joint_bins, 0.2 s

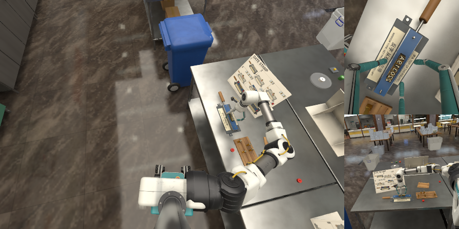R joints 50 58 -55 66 -109 80 -102, 560 -469 892, 1 -1 -100, 26 -96 1, 87, tips 0 -54 199, 41 24 199, -41 24 199. Torso joints 495. Base. Camera 37 -9 1998, 42 2 -91, 4 -100 -1

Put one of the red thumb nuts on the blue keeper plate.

128 128 128 128 128 128 128 123 128 130 128 128 128 128 128 128 128 128 128 128 128
